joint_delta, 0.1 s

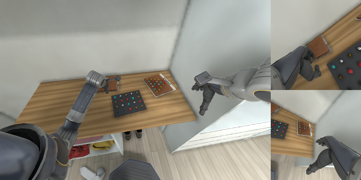R joints 58 94 -55 127 80 -100 64, 390 -181 297, 0 0 -100, 100 2 0, 96, tips 15 -12 123, 21 106 124, 4 106 125, -13 107 122, -28 104 102. L joints 50 37 -55 101 11 -89 34, 531 297 89, 0 1 -100, -92 -39 -1, 11, tips 18 -28 106, 17 -66 108, 6 -43 74, -10 -40 66, -22 -39 59. Torso joints 560. Base. Camera 110 15 619, 65 13 -75, 19 -98 0

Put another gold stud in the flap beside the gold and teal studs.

R500499499501499501500500 L551436451576510507427500t500500500i500500500m500500500r500500499l500500500 B500500500
